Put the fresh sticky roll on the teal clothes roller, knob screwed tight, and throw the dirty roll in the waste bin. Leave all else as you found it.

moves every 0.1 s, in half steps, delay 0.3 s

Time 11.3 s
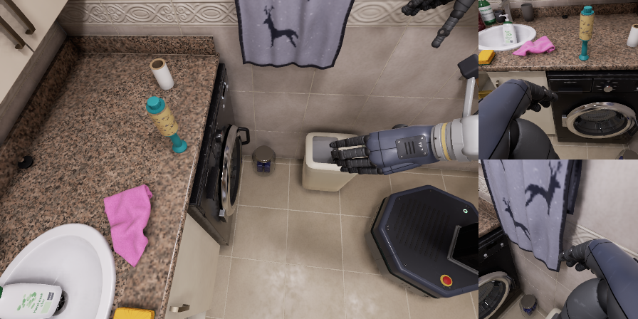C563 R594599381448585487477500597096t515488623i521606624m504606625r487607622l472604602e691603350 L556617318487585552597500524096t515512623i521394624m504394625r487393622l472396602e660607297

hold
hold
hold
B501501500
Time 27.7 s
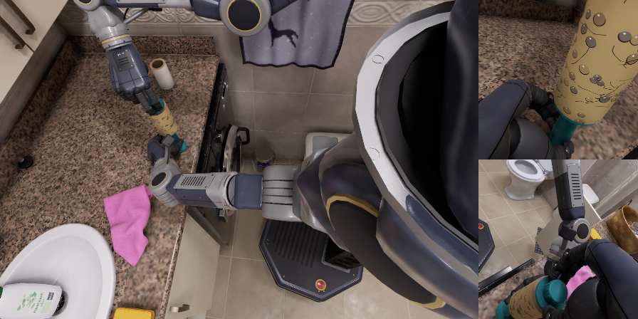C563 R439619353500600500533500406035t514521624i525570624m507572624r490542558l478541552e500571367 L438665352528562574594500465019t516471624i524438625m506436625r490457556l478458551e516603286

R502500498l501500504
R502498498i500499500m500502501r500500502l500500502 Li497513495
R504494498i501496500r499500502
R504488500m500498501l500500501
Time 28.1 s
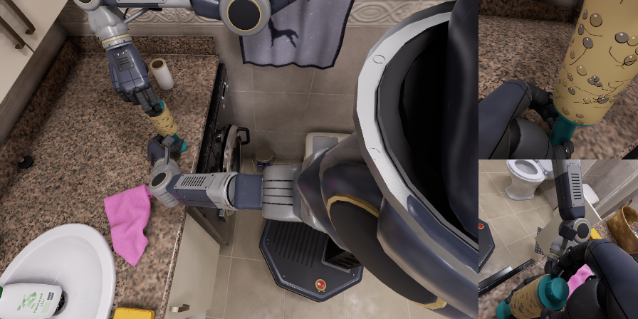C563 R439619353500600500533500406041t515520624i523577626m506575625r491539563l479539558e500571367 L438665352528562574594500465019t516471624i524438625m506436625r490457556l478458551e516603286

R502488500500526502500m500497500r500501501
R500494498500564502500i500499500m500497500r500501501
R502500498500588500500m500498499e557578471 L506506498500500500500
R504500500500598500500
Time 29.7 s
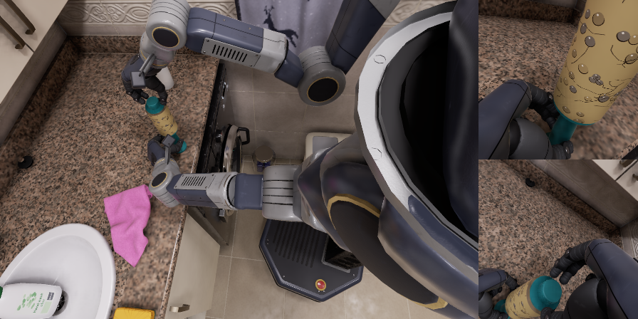C563 R439618353500600499411500546038t515520624i524574626m506573625r490540566l478539560e534600345 L438665352528561574594500465019t515471624i524437625m506436625r490457556l478458551e516603286

R500500500502606498500
R502498500500606498500
R502496500500602498500
R502498500500596498500
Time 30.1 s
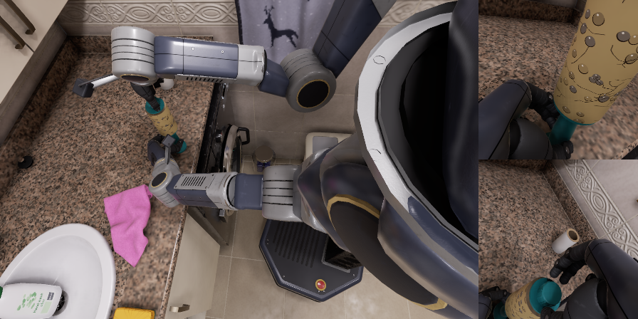C563 R439618353499600499460500592038t515520624i524573626m506573625r490540566l478539560e526593338 L438665352528561574594500465019t515471624i524437625m506436625r490457556l478458551e516603286

R502498500502582500500
R502498502502548500500
R504498502500516500500
R504498500
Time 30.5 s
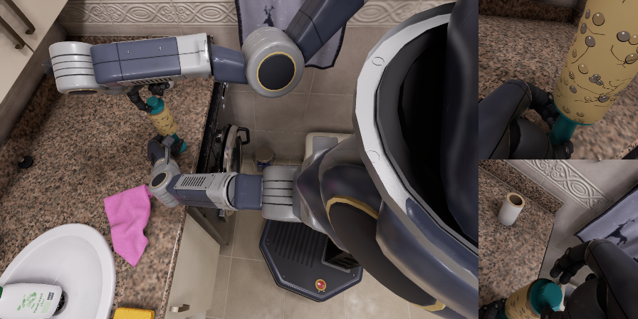C563 R439618353500600500540500592038t515520624i524573626m506573625r490540566l478539560e506571334 L438665352528561574594500465019t515471624i524437625m506436625r490457556l478458551e516603286

hold
hold
hold
R500500500
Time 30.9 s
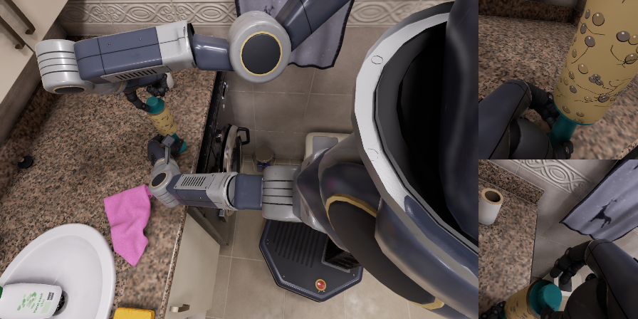C563 R439618353500600500546500589038t515520624i524573626m506573625r490540566l478539560e504569334 L438665352528561574594500465019t515471624i524437625m506436625r490457556l478458551e516603286

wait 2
Ri500499500
R502502500t500508500i500490500m500491500
R500504498t500511500i500487500m500488500
Rt500511500i500494499
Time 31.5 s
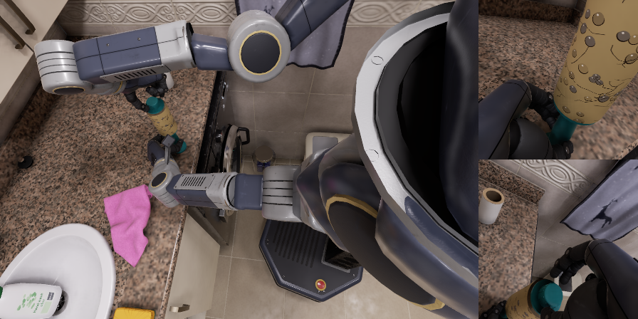C563 R439618352500600500546500589038t515520624i524573626m506573625r490540566l478539560e504569334 L438665352528561574594500465019t515471624i524437625m506436625r490457556l478458551e516603286

R502502498t500499500i500497500m501500500
Rt501506498i499496498m500498498r500500499l501500499
R502502500t502514496i498491498m500494497r500500497l501500497 L504506500
Rt502520494i498490497m499491496
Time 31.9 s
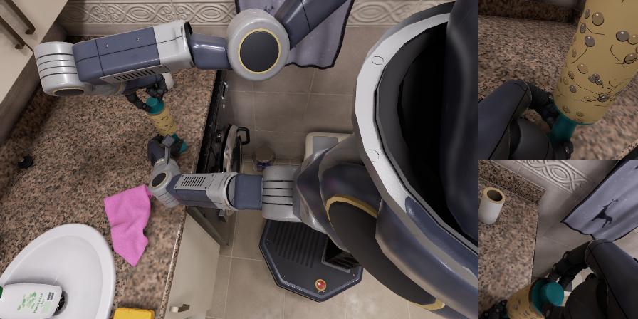C563 R438618352500600500546500589024t514526625i524565626m506565626r490540566l478539560e504568334 L438665352528561574594500465019t515471624i524437625m506436625r490457556l478458551e516603286

R502500500498494500500i498490497r500500497l501500497
R502500500498464500500i498489497m500491497r500500497l501500497
R502500500500430500500e560574481
R504500500500410500500r500500497l500500498
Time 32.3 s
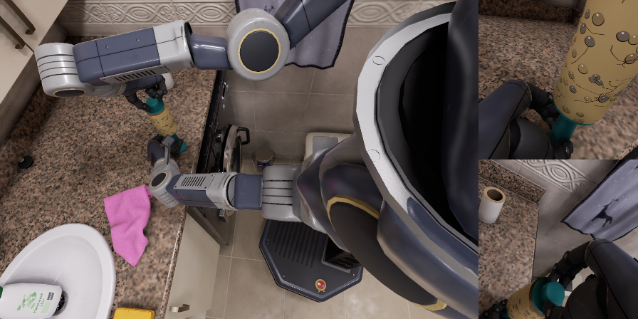C563 R438618352500600500545500590022t515527624i524565626m506565625r490540563l479539557e504569334 L438665352528561574594500465019t515471624i524437625m506436625r490457556l478458551e516603286

R504500502500402500500r500501497l500500498
R504502502500396500500 L506506500
R502502502500394502500r500501498l500501498
R502500502500396502500
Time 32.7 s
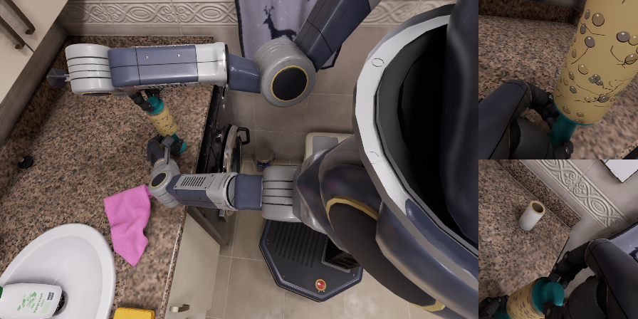C563 R438618352501600499484501599022t515527624i524564626m506565625r490540559l479539554e519586333 L438665352528561574594500465019t515471624i523437625m506436625r490457556l478458551e516603286

R504500502500396500500
R504502502500396500500r499501499l500501499
R502502502500396500500
R502502502498396500500
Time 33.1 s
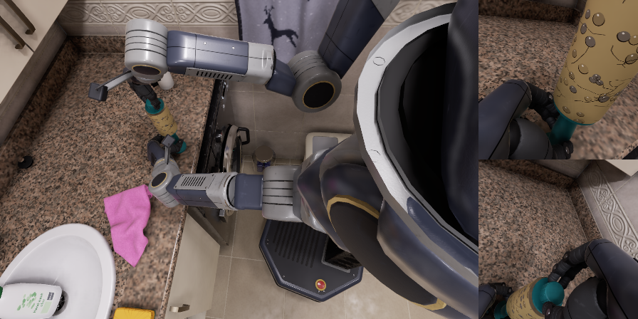C563 R438618352501600500418501558022t515527624i524564626m506565625r490541557l479540552e532598342 L438665352528561574594500465019t515471624i523437625m506436625r490457556l478458551e516603286

R502502504498396500500t500519494r500501499l500501499
R500502504498396500500
R500502504498396500500e443472529
R500500504498394500500
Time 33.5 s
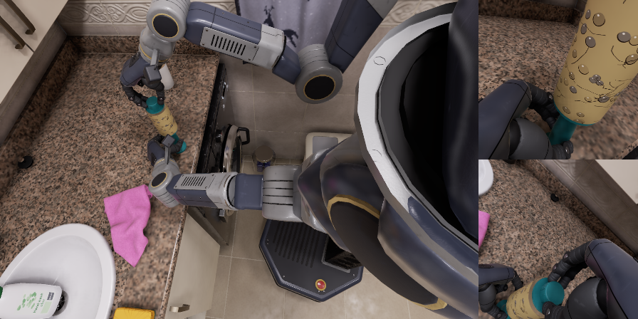C563 R438618352500600501401500483022t515527624i524564626m506565625r490542556l478541551e532600350 L438665352528561574594500465019t515471624i523437625m506436625r490457556l478458551e516603286

R500500502498394500500
R500500504500396498500
R500500502500396498500
R502500502498402498500
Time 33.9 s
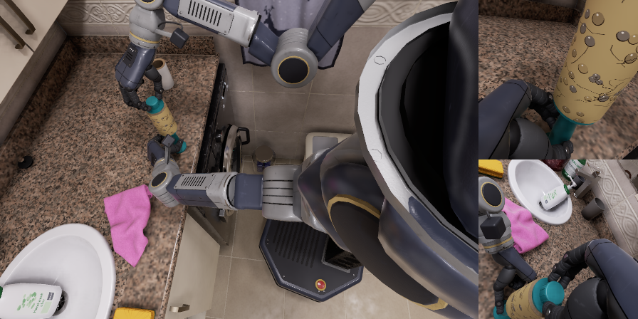C563 R438618352499600500443500418022t515527624i524564626m506565625r490542556l478542551e519593357 L438665352528561574594500465019t515471624i523437625m506436625r490457556l478458551e516603286

R502500502498412498500 Li498515494m500512496
R502500502500424498500
R502500504500454500500
R502500502500484500500
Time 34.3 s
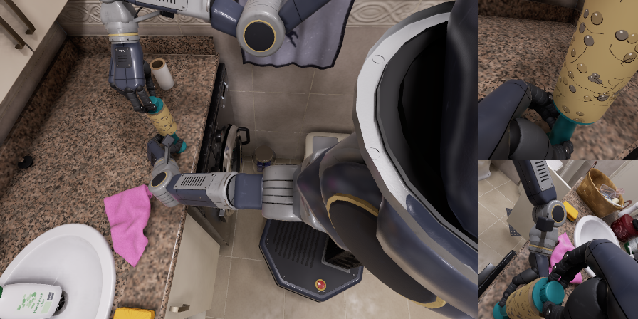C563 R438618352500600500513500401022t515527624i524564626m506565625r490542556l478542551e504577365 L438665352527561574594500465019t515471624i524437625m506436625r490457556l478458551e516603286

R504500502
hold
Rt499514497i499491498m500494498r500501500
Rt500505499i500497499m500498499r500501500
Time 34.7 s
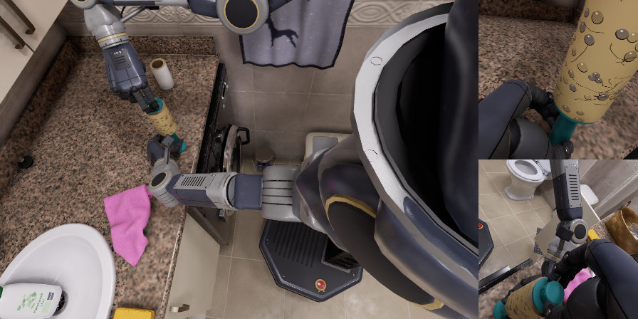C563 R438618352500600500534500406022t515527624i524565626m506565625r490542556l478542551e500570367 L438665352528561574594500465019t515470624i524437625m507435625r490457556l478458551e516603286

Rt500499500i500501500m500501500r500499500
Rt500498500i499502500m500502500r500499500
Rt500497500i499503500m500503500
Rt500496500i500504500m500504500
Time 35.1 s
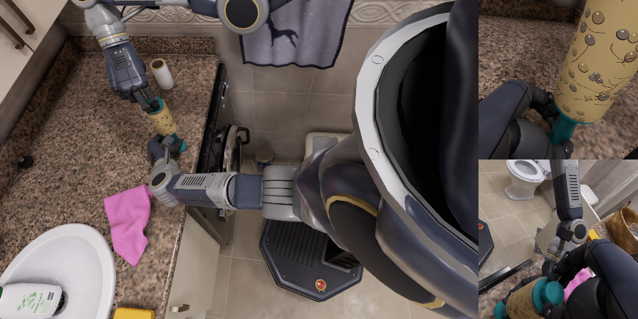C563 R438618352500600500533500406024t515527624i524566626m506566625r490543556l478542551e500570367 L438665352528561574594500465019t515470624i524437625m507435625r490457556l478458551e516603286

Rt500496500i500507499m500506500r500498503l500498504
Ri500507499r500499506l500499503
Rt500498500i500503499r500499505l501498506
Rl501500503
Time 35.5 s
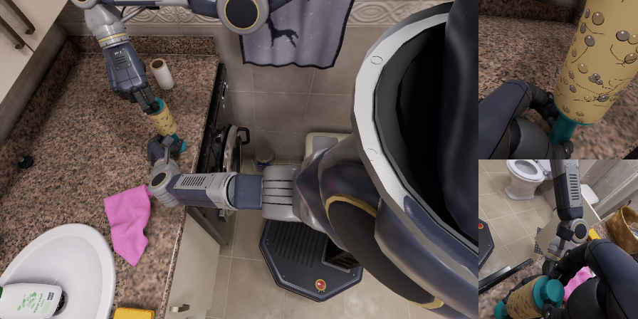C563 R438618353500600500533500406033t515523624i524571626m506571625r490541556l478541551e500570367 L438665352528561574594500465019t515470624i524437625m507435625r490457556l478458551e516603286

Ri500498500r500500502l500500503
Rr500500502l500500502
R504496498r500500502
R504494498r500500502
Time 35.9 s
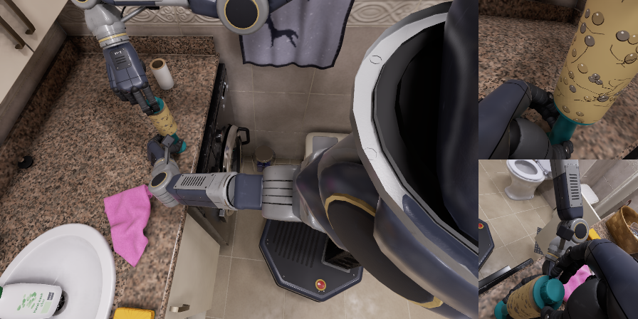C563 R438618353500600500533500406038t515521624i524574625m506574625r490540562l478540557e500570367 L438665352528561574594500465019t515470624i524437625m507435625r490457556l478458551e516603286

R504494498500506500500r500500502l501500501
R502496498500536500500r500500502
R502498498500570500500
R504500500500588500500r500500501l500499501e561580469
R504500500500598500500
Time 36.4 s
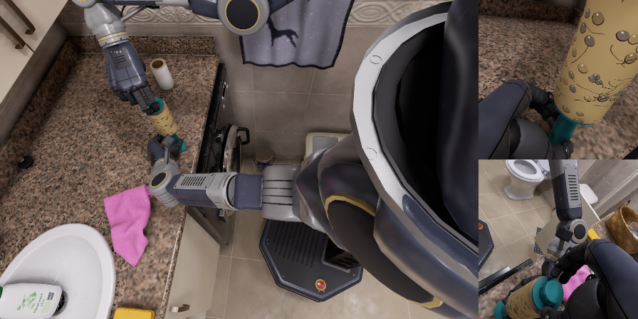C563 R438618352500600500532500405037t515521624i524573625m506574625r490540564l478540558e500571366 L438665352528561574594500465019t515470624i524437625m507435625r490457556l478458551e516603286

R502500500500602500500
R502500500500604500500
R502498498502604500500
R502498498502604500500
